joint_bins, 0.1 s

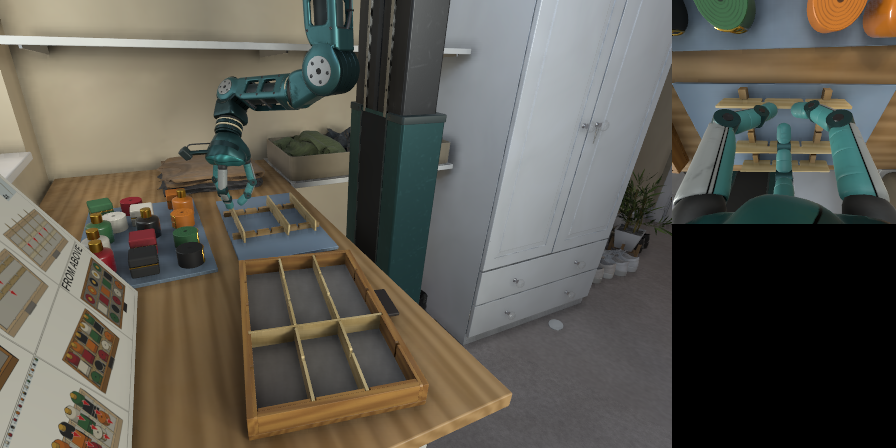R joints 55 -13 96 37 -99 67, 241 -113 838, 1 0 -100, -51 -86 -1, 21, tips 0 -18 153, 16 10 153, -16 9 152. Torso joints 841. Base. Camera 382 768 1179, -39 -82 -42, -91 42 3

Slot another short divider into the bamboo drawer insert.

128 128 128 128 128 128 36 128 128 128 128 128 128 128 128 128 128 128 128 128
